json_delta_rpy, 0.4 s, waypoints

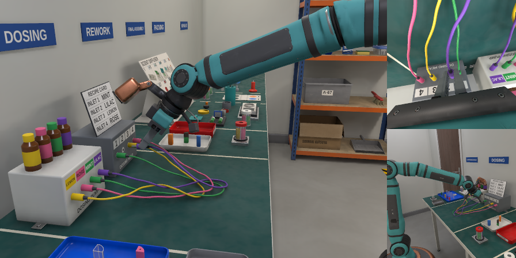R 564 -485 91, 53 -27 -80, 46 89 1, 13. Camera 758 396 422, -35 -89 -31, -93 37 -1

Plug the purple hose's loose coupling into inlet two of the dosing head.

{"arm": {"position": {"x": 14.2, "y": -32.6, "z": -23.5}, "rotation": {"roll": -0.4, "pitch": 0.2, "yaw": -5.0}, "grip": 0.00}}
